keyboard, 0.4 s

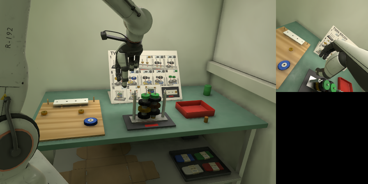R -54 272 848, 0 100 2, -24 -2 97, 54, tips 22 29 177, 34 104 178, 9 105 178, -14 57 94, -30 55 85. Base. Camera 459, 2 36 93, 100 -5 0

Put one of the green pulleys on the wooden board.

> d78 r7 s29
